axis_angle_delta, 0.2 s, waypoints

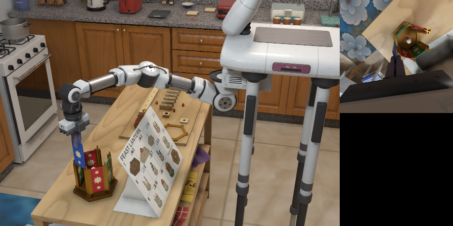R 753 423 262, 1 0 -100, -41 -91 0, 3. Base. Camera 53 1685 1181, 22 -84 -49, -97 -24 -2

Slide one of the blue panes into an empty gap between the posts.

position: 0.0 0.0 -0.6; gripper: 0.0
